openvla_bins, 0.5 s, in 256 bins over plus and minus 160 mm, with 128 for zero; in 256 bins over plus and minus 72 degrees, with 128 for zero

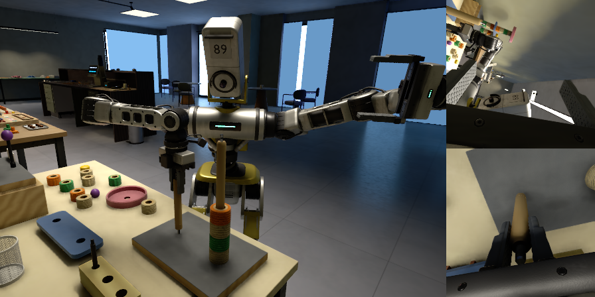R -138 119 822, -2 96 29, 73 21 -65, 22. L 315 -128 584, -99 -7 9, 3 -91 -41, 110. Base. Camera 533, 2 -96 -28

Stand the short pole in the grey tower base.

128 131 128 128 128 128 0 128 128 128 128 128 128 255 128 128 128
